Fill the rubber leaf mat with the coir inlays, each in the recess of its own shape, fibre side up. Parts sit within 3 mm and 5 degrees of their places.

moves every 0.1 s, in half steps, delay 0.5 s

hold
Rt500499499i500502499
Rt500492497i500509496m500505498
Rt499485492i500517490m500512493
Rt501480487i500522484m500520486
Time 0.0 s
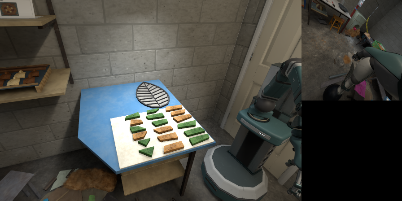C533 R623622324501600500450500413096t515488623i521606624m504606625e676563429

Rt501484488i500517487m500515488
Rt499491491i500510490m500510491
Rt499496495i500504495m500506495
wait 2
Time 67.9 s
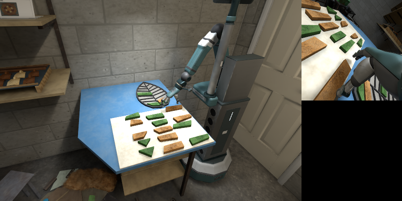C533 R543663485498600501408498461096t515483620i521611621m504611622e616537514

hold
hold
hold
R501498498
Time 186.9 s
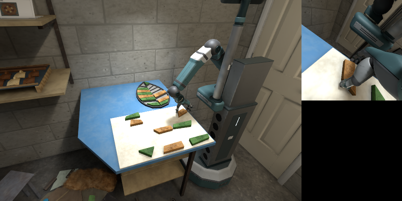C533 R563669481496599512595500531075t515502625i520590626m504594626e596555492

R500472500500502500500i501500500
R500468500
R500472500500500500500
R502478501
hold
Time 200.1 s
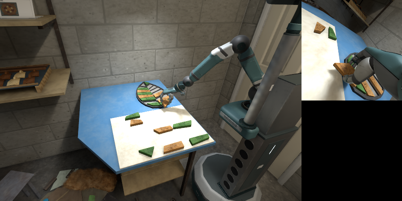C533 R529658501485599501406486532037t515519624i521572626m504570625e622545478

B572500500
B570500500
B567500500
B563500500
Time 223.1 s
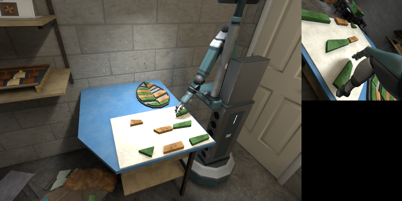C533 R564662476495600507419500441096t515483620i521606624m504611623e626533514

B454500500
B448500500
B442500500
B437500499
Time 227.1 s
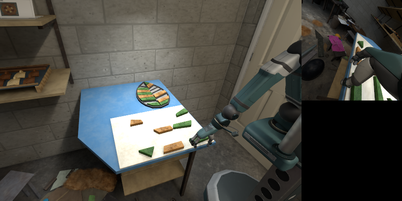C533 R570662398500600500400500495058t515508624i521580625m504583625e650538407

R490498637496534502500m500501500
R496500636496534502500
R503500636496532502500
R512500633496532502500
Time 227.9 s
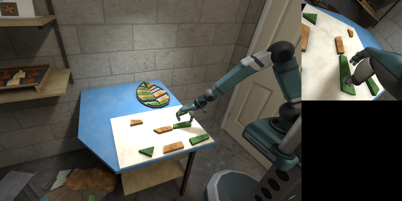C533 R559661450496600493410500544053t515513624i521581625m504581625e644544426

R513500538
hold
hold
hold
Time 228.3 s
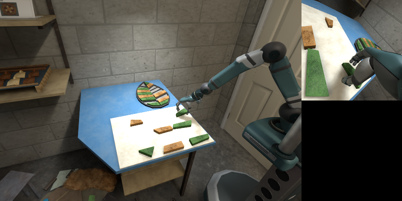C533 R562661473494599491420500560053t515513624i521581625m504581625e644546434

hold
hold
R501508498499504502500
R502518497496504502500
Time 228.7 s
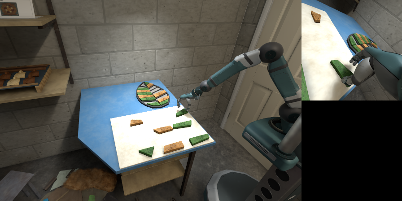C533 R563661479493599491424500564053t515513624i521581625m504581625e644547436

R501528498
R501530498499502502500
R501526498
R501520498
R500512500
hold
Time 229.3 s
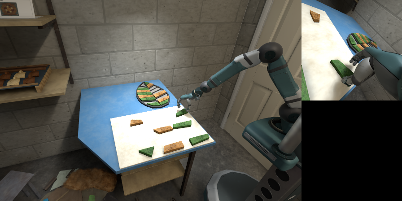C533 R563664479492599490425500566053t515513624i521581625m504581625e643548436

hold
Rt500506500i500494500m500494500
Rt500512500i500488500m500488500
Rt500512500i500488500m500488500
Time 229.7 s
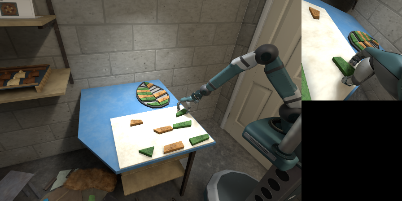C533 R564669479491599490425500566053t515513624i521581625m504581625e641550438

Rt500511500i500489500m500489500
Rt500500499i500499499m500501499
Rt500505498i500498498m500502499
Rt501510497i500496498m500501499
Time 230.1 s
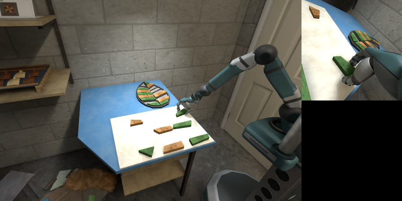C533 R563669479491599490425500566042t515518625i521575626m504575625e641550438

Rt501509498m500499499
Rt501508498i500493499m500496499
Rt501508499
hold
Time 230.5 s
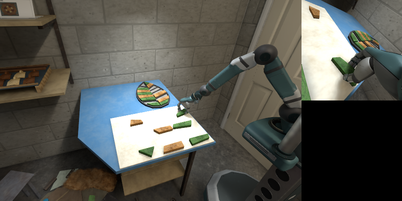C533 R563669479491599490425500566035t515521624i521571625m504571625e641550438

hold
R500480500
R499462497
R493454483502496501500
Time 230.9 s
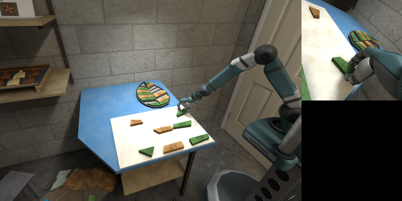C533 R563669479491599490425500566033t515523624i521571625m504571625e641550438

R483460461503490502500
R471474436505484506500
R465486417508480510500
R466494408508478510500
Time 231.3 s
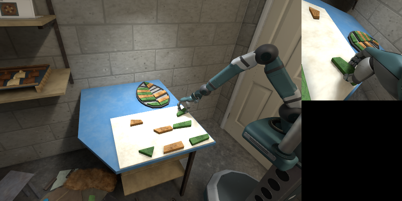C533 R563665479491599490425500566033t515523624i522570625m504571625e643548437

R471496412508480510500
R480498430504484508500
R487498452503490507500
R492500473501494503500
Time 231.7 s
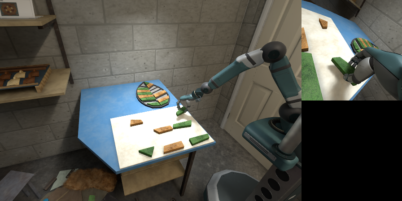C533 R558659467488599493419494558033t515523624i522570625m504571625e644545430

hold
hold
hold
hold
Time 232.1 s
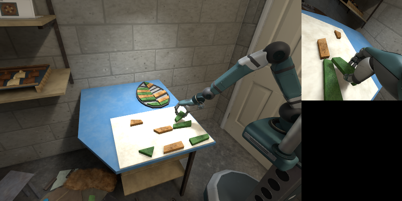C533 R554659453482598495413487548033t515523624i522570625m504571625e643544425

B504500500
B511500500
B520500500
B527500500
Rt502509498i499494499 B535500500
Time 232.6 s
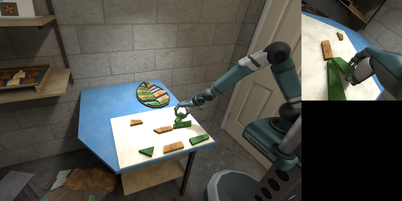C533 R553659452482598495413487547033t515523624i522570625m504571625e643544425

B542500500
B549500500
B555500500
B560500500
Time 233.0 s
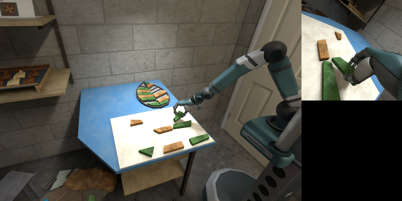C533 R551659459482598495413487547033t515523624i522570625m504571625e641544432

B564500500
B568500500
B572500500
B574500500
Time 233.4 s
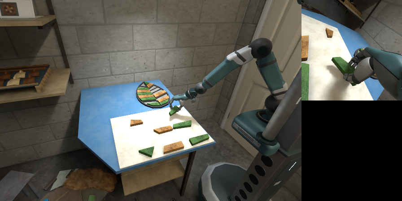C533 R545659477482598495413487547033t516523624i521571625m504570625e635544451

B574500500
B574500500
B573500500
B572500500
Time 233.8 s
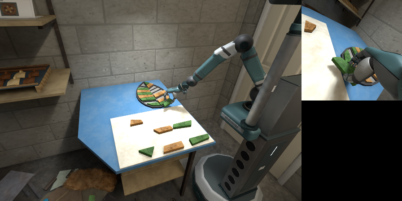C533 R536659504482598495413487547033t516523624i521571625m504570625e626544477

B569500500
B565500500
B561500500
B556500500
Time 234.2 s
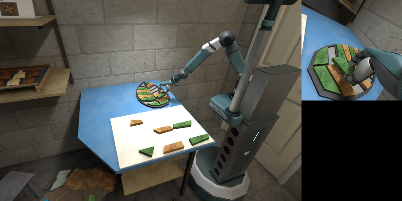C533 R526659534482598495413487547033t516523624i521571625m504570625e616544507

B550500500
B543500500
B536500500
B529500500
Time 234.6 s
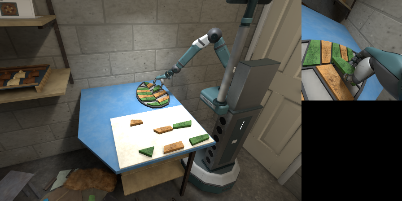C533 R517659560482598495413487547033t516523624i521571625m504570625e607544533

Rt500508499 B521500500
B513500500
hold
hold
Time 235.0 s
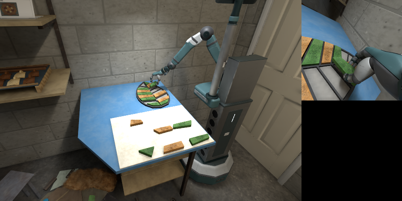C533 R512659576482598495413487547033t516523624i521571625m504570625e602544547

hold
hold
hold
hold
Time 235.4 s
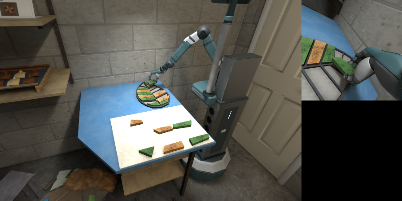C533 R509659584482598495413487547033t515522624i521570625m504570625e599544557

R501500498
R503508492499500502500
R506516485
R506518480499500502500
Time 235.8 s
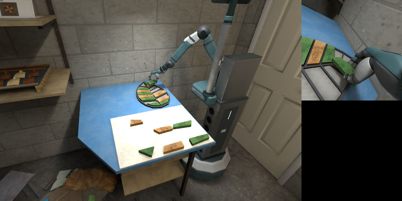C533 R509659584482598495413487547033t515522624i521570625m504570624e599544557

R507516483499500502500
R504508491499500502500
hold
hold
hold
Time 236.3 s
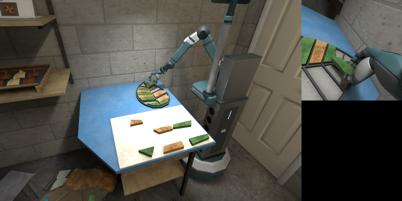C533 R510661581481598494413486547033t515522624i521570625m504570625e598545556

R500500500
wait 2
R498506499
R498514499503498499500
R498518499
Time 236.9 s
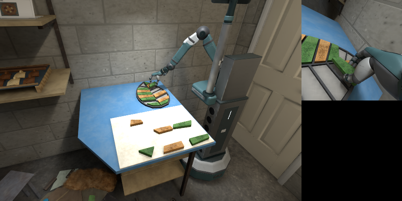C533 R510662580481598493413486547033t515522624i521570625m504570624e598545556

R500518500
R500518500
R500514500500500500500
R501508498
R504502498t500507499i500495500m500498500
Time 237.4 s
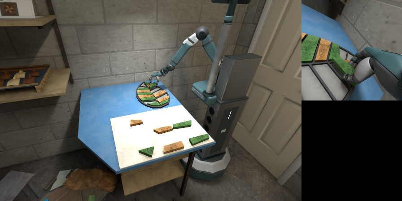C533 R510665580481598494412486546033t515522624i521570625m504570624e596546557

Rt500502500i500498500m500499500
Rt500499500i500501500m500501500
Rt500497500i500503500m500503500
Rt500496500i500504500m500504500
